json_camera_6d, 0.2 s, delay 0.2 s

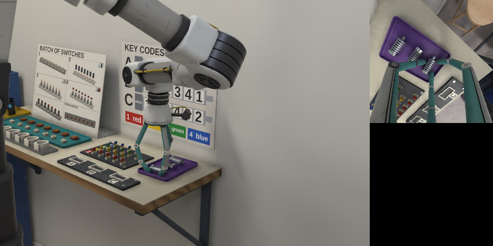R -81 137 1315, -3 96 28, -52 23 -82, 36, tips 0 -24 200, 21 12 200, -21 12 200. Camera 524, 3 -96 -28
{"arm": {"position": [-0.081, 0.137, 1.315], "rotation": [0.852, 0.173, -0.494, -0.523, 0.227, -0.822], "gripper": 0.036, "thumb": [0.000, -0.024, 0.200], "index": [0.021, 0.012, 0.200], "middle": [-0.021, 0.012, 0.200]}}

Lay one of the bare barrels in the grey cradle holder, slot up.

{"arm": {"position": [-0.079, 0.138, 1.314], "rotation": [0.852, 0.173, -0.495, -0.523, 0.227, -0.821], "gripper": 0.025, "thumb": [0.000, -0.021, 0.199], "index": [0.014, 0.008, 0.200], "middle": [-0.018, 0.010, 0.200]}}
